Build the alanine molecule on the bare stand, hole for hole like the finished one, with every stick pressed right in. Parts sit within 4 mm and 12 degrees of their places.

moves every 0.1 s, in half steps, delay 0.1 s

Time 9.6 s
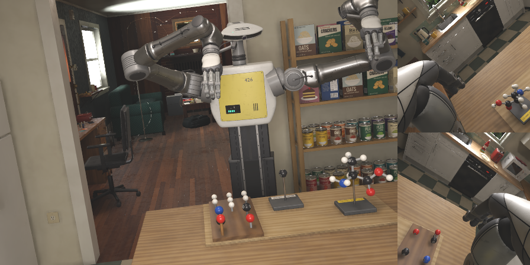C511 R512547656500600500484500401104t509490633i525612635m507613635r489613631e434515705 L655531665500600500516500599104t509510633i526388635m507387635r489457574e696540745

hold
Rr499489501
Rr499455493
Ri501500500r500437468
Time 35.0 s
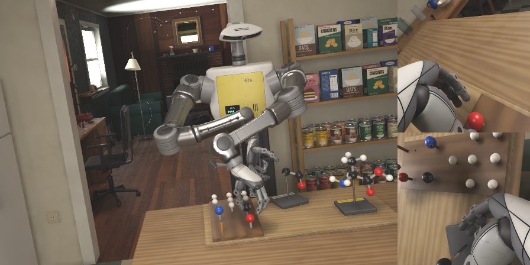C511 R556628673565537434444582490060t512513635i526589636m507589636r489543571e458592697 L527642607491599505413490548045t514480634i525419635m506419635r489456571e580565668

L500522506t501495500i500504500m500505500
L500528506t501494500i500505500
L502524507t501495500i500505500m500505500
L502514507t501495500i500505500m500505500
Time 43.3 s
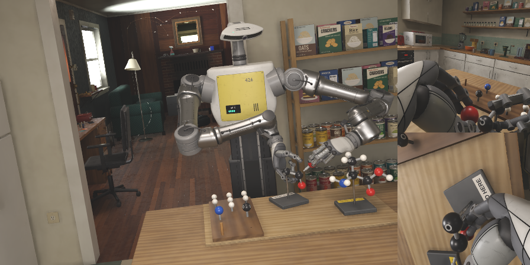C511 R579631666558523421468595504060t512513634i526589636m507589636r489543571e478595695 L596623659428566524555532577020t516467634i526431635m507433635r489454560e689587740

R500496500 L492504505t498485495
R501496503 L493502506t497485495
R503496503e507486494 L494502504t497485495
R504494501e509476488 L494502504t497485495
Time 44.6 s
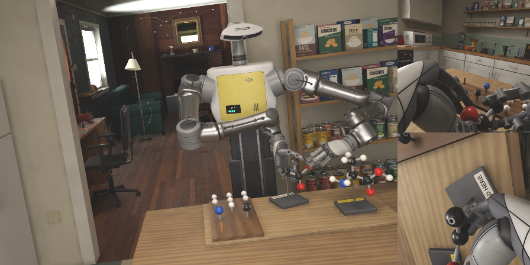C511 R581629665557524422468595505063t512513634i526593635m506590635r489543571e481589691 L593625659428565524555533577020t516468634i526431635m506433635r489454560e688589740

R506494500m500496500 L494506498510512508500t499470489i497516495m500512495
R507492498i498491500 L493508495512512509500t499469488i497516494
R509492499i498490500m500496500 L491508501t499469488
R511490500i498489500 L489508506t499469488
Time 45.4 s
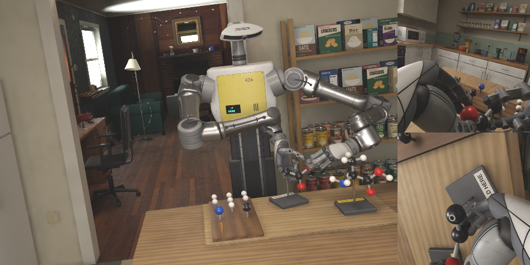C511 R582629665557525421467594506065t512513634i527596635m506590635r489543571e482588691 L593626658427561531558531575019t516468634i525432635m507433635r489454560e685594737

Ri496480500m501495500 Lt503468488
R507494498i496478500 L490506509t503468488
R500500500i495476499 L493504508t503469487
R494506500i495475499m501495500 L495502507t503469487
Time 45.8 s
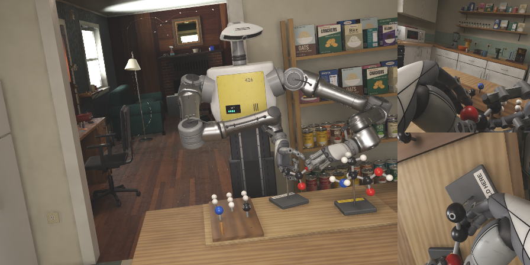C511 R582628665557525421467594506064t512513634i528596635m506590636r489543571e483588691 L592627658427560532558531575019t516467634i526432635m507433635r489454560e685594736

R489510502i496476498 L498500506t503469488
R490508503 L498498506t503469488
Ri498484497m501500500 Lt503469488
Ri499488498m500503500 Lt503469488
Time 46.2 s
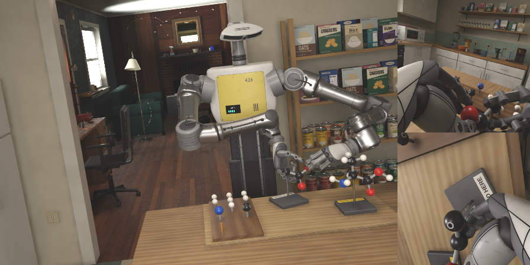C511 R580631665557524422468595505055t512513634i524583636m507585636r489543571e480590692 L593627658427560532558531575019t516467634i526431635m507433635r489454560e685594737

R499494504i500490498m500504500 Lt503469488
Ri500492498 Lt503469488
R495494507499502497500t501503500i501496500m499495500 Lt501484495i499508498m500507497
R490496515501504498500t501505500i502499500m499495500 Lt500501500i500501500m500501500
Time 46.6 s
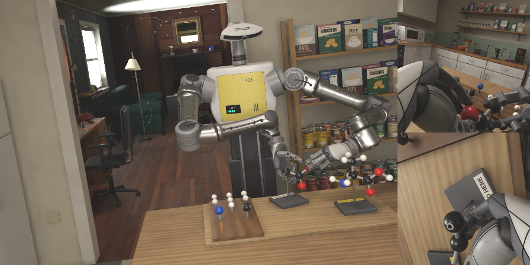C511 R580631665558523422468595505056t512513635i524582635m507588636r489543571e479590692 L593627658427560532558531575019t516467634i526431635m507433635r489454560e685594737

R481498521506508496500t501505500i502500500m500495500 Li500499500m500499500
R474500518511514494500t500501500i501499500m500499500
R470500512515522489500t500506499i500498500m500496499r500501499 Lt500499500i500499500m500498500
R468498505518526487500t500502500i500501500m500499500r500501500 Lt500500499i500499500
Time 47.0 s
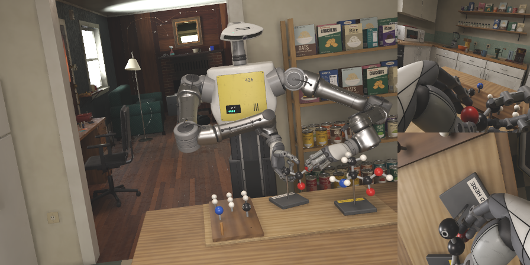C511 R576631668554525419472595510049t513517634i526582635m507583636r489543571e477592693 L593627659427560532558531575022t515470634i526430635m507432635r489454560e685594737

R470496501518528487500i500501500e487510506 L502494501t499504499i500495500m500494500
R468496499520528486500e490492498 L510488497t499508499i500490500m500489500r500502505
R469496497520528486500m500501500e486490497 L517482496t498511500i500488500m500487500r500503507
R472496496520528486500e486504503 L519476495r500502508
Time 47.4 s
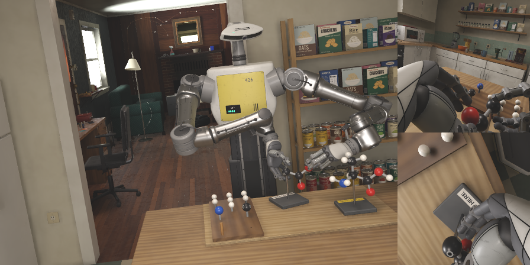C511 R569631668539532414485595528046t513519634i526582635m507582635r489544571e474594695 L594626658427560532558531575031t515473633i526425635m507426635r489454561e685594737

R471496493520530486500 L519464496t499504501i499497500m500496500r500501506
R471496491520530486500 L513450499r500500504e511468494
R470496489518528486500 L508440501
R470496489518528486500 L504434500
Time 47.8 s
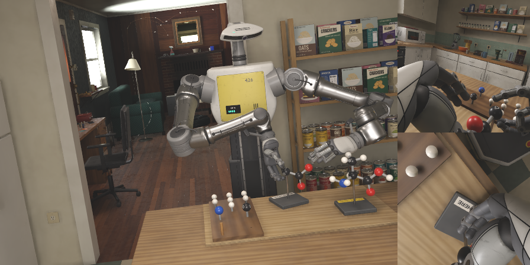C511 R563631666524542413502590544047t513519635i526582636m507582635r489544571e471596696 L598619657427560532558530575048t513481634i525417635m507417635r489457570e687589737

R470496489520528488500 L502440501r500500501
R471496487520528488500 L499454502
R470494484518528486500 L499472502
R469494482518530486500 L499488502
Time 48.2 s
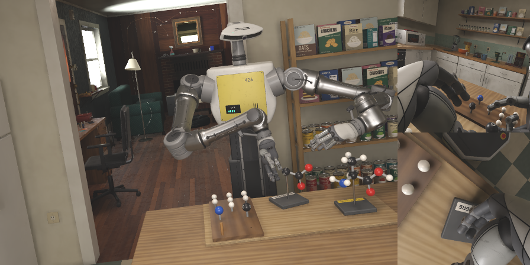C511 R556631663511553416520582554047t513519635i526582636m507582635r489544571e468599698 L598607657427560532558530575047t513481634i525418635m507417635r489456571e690582736

R469496482520530486500
R469496480520528486500
R470496478518528486500
R470494478518528487500
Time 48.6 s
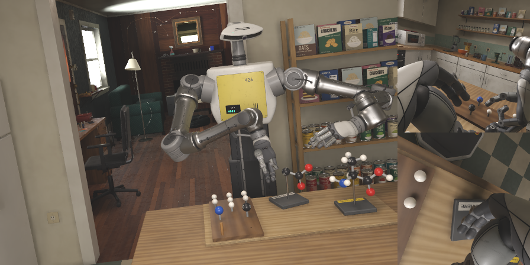C511 R550631659500565424541570559047t513519635i526582636m507582635r489544571e464602701 L599606656427560532558531575047t513481634i525418635m507417635r489456571e690582736

R469494475520528488500
R469496475520528486500
R470498473518528486500
R470498473518530486500
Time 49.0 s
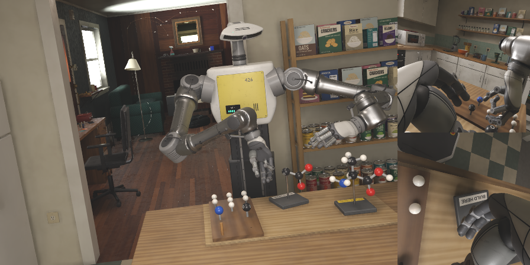C511 R543631654492575435559556558047t513519635i526582636m507582635r489544571e463603702 L599606656427560532558531575047t513481634i525418635m507417635r489456571e690582736

R471498474518530487500
R471500474520528488500
R474502473520528486500
R474504473518528486500
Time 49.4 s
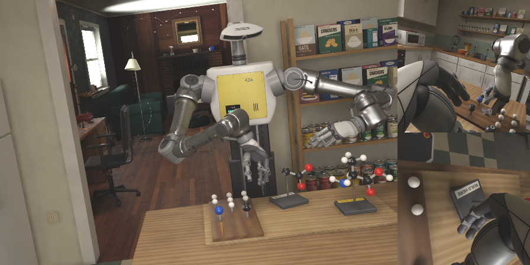C511 R537631648487585449575542551047t513519635i526582636m507582635r489544571e461604703 L599606656427560532558531575047t513481634i525418635m507417635r489456571e690582736

R474504473518528486500
R475506471518528487500
R477508470518528487500
R477510470518528487500
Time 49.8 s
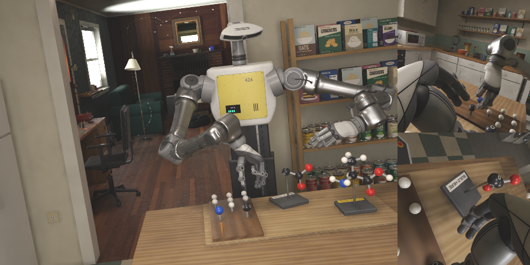C511 R532633643487593465588526539047t513519635i526582636m507582635r489544571e461605704 L599606656427560532558531575047t513481634i525418635m507417635r489456571e690582736

R478514472518528487500
R480520473517524489500
R484524479512518490500
R488528487507512494500
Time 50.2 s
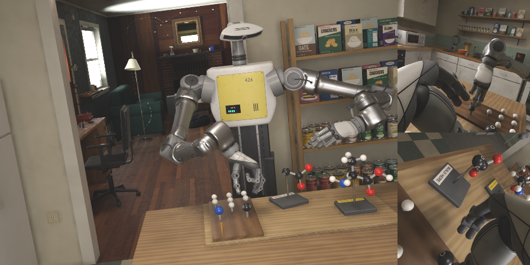C511 R528636637491598481596514523047t513519635i526582636m507582635r489544571e463605704 L599606656427560532558531575047t513481634i525418635m507417635r489456571e690582736

R491524495
R496510500500502500500 L499496504
hold
hold
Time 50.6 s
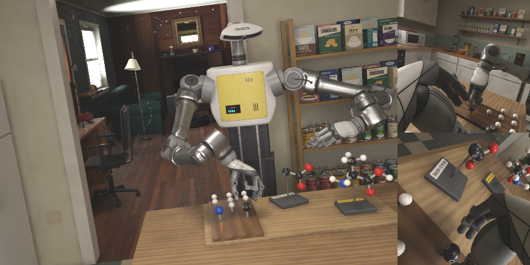C511 R526641634492599485598510518047t513519635i526582636m507582635r489544571e463606704 L599606656427560532558531575047t513481634i525418635m507417635r489456571e690582736

R499498502
R497506501t501505500i500496500m500496500
R498520499498498499500t501506500i500495500m500495500e512508502
R498528499t501506500i500495500m500495500e514510503
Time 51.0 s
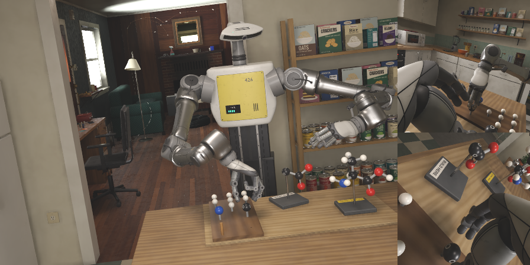C511 R526642634492598484598511518043t514521635i526580636m507580635r489544571e463606704 L599606656427560532558531575047t513481634i525418635m507417635r489456571e690582736

R498526499t501506500i500495500m500495500e513508501
R498518499t501505500i500495500m500495500
Rt501505500i500495500m500495500
R497502501t501505500i500495500m500495500
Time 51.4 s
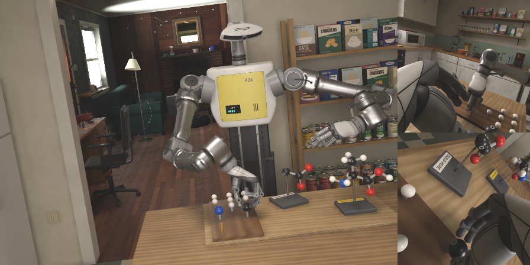C511 R526648633493598484598510519030t515528635i526573636m507574635r489544571e465609706 L599606656427560532558531575047t513481634i525418635m507417635r489456571e690582736

Rt501505500i500494500m500495500
Rt500500499i500499500m500495500
Rt501506498i499497499m500499499
Rt501512496i499496498m500497498r500500497
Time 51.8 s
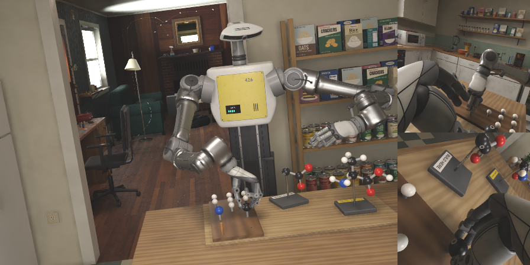C511 R526648633493598484598510519025t515529635i526571636m507569636r489544571e465609706 L599606657427560532558531575047t513481634i525418635m507417635r489456571e690582736

Rt501515496i499494498m500497498
Rt501511498i499495499m500497499r500500497
Rt500509498i499494498r500500497
Rt500509498i499493498r500500497
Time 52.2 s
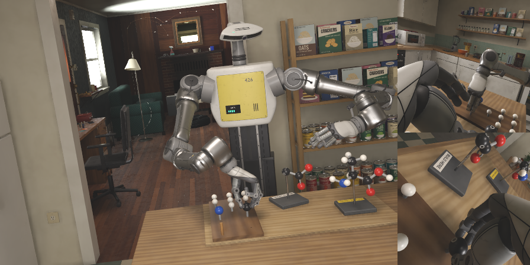C511 R526648633493598484598510519023t515532634i526572636m507570635r489544568e465609706 L599606656427560532558531575047t513481634i525418635m507417635r489456571e690582736

Rt500509498r500500497
R499494504t500509498r500501497
R499486504t500509498r500501497
R499480502t500509498r500501497
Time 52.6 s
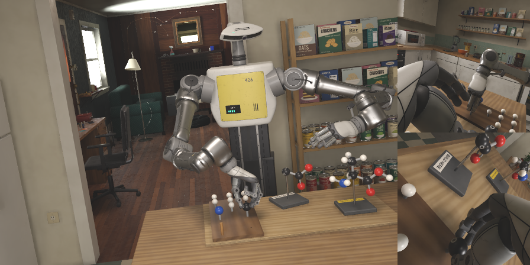C511 R526647633493598484598510519023t515531634i526571635m507569635r489545564e465609706 L599606656427560532558531575047t513481634i525418635m507417635r489456571e690582736

R499476502t500509498r500501497
R502468505500498500500t500509498
R509458510t500509498r500501498
R522450521500496500500t500509498
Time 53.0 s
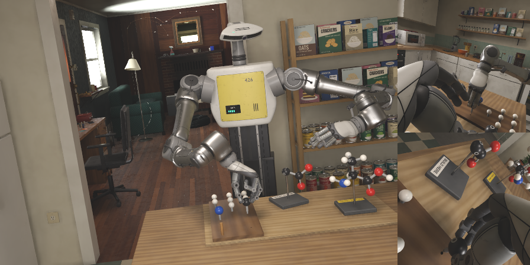C511 R527642634493598484598511519023t515531634i526571635m507569635r489546561e464607704 L599606656427560532558531575047t513481634i525418635m507417635r489456571e690582736

R539446532500492500500t500509498
R555444542500488500500t500509498
R564446550500486500500t500510497e526482482
R569448554503486499500t500511497m500497499e522476481
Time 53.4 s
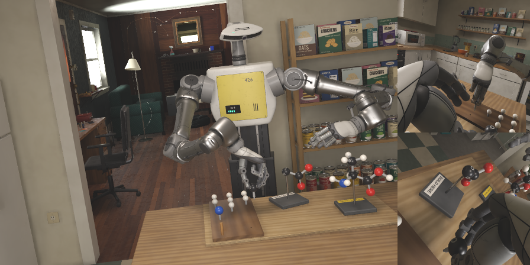C511 R536631641493598483596511526023t515531634i526571635m507569635r489546560e466605702 L599606656427560532558531575047t513481634i525418635m507417635r489456571e690582736

R571448555503486499500t500512497i499492498e520468476
R569448554501486498500t500513497i499491498m500496499e520460471
R569446554500486500500t500512497m500497499e518452469
R567448554501486498500t500512497i498489498m500497499e523448468
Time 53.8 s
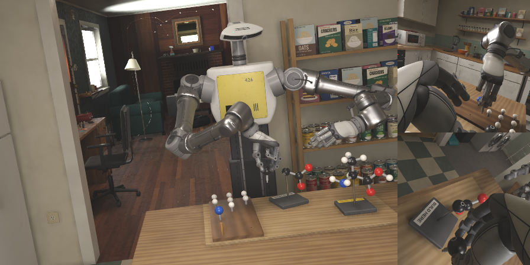C511 R551620652495598482593511535021t516533634i526572636m507568634r489546560e470599698 L599606656427560532558531575047t513481634i525418635m507417635r489456571e690582736

R564452550501486498500t500512497i498489497e526450471
R555458542503488499500t500512497e532462478
R543466534501492498500t500512497
R532474527501494498500t500513496
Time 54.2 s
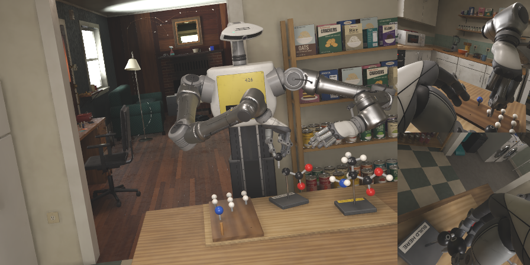C511 R564611661496598483589511544020t516533634i526571636m507567634r489546560e475589692 L599606657427560532558531575047t513481634i525418635m507417635r489456571e690582736

R524480522501494498500t500513496
R514486514t500513496
Rt500512496
R499498504t500512497
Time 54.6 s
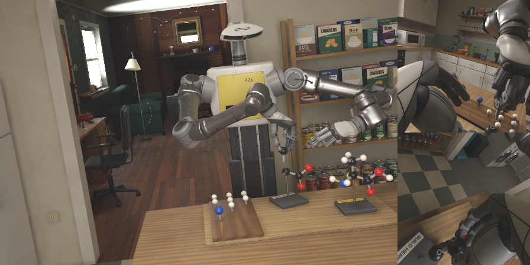C511 R569607664498598483588510546020t516533634i526571636m507567634r489546560e479587691 L599606656427560532558531575047t513481634i525418635m507417635r489456571e690582736

Rt500512497
Rt500512497
R499500502500496500500t500513497
R499506502501492498500t500513497
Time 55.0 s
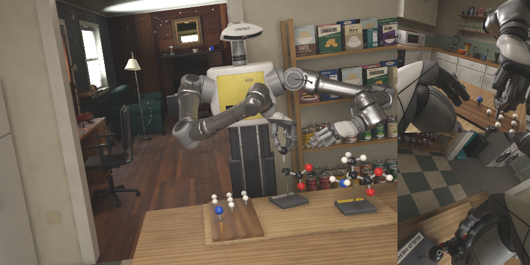C511 R569608664498598483588510547020t516533634i526571636m507567634r489546560e479587691 L599606656427560532558531575047t513481634i525418635m507417635r489456571e690582736

R497512501500488494500t500513497m500499500
R497514501501486492500t499513496
R498514499500488494500t499513496i498489497
R497512501500490496500t499512496m500498499
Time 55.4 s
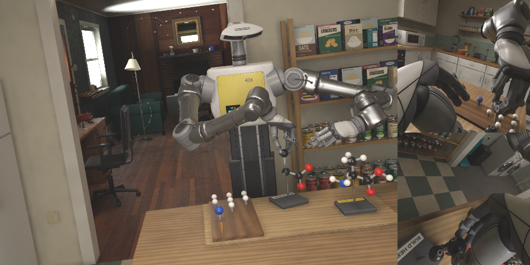C511 R569610664503599484584506554021t516533634i526571636m507567635r489546560e479589692 L599606656427560532558531575047t513481634i525418635m507417635r489456571e690582736

R497510501t499512496
R499506502500498500500t499512496
R499504504t499512497
R499504504t499512497
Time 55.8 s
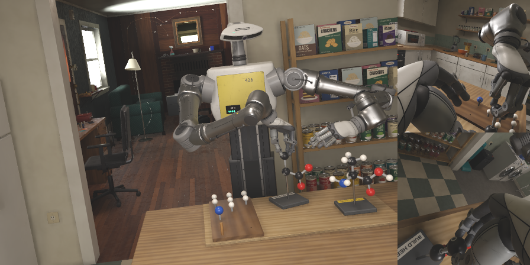C511 R570613664505599484582505557020t516533634i526571636m507567634r489546560e479590692 L599606656427560532558531575047t513481634i525418635m507417635r489456571e690582736

R497506503t499512497m500499500
R497504501t499513497
R497504501t499513497
R499508502t499513497
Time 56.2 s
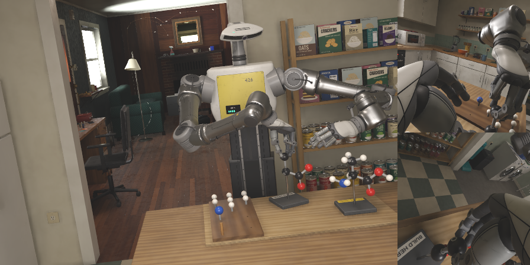C511 R569614664505599484582505557021t516533634i526571636m507567635r489546560e479591693 L599606657427560532558531575047t513481634i525418635m507417635r489456571e690582736

Rt499513496
R497506503t499513496
Rt499513496
Rt499513497
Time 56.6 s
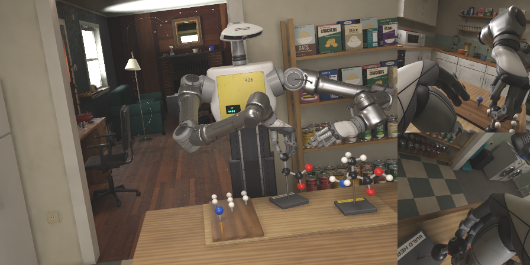C511 R569614664505599484582505557021t516533634i526571636m507567635r489546560e479591693 L599606657427560532558531575047t513481634i525418635m507417635r489456571e690582736

Rt499513497
R499506502t500521493i498485495m500495498r500500501
Rt501530488i497481493m500491496
R499508504t501530488
R497510503t501530488i497480493
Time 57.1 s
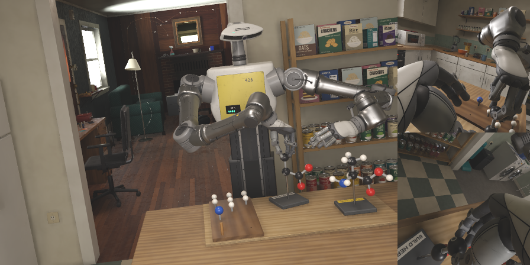C511 R569614664505599484582505557019t516533634i526571635m507566634r489546561e479591693 L599606657427560532558531575047t513481634i525418635m507417635r489456571e690582736

R497514503t501529488
R497516501t501529488r500500499
R497518501t501529489
R497520501t501529489
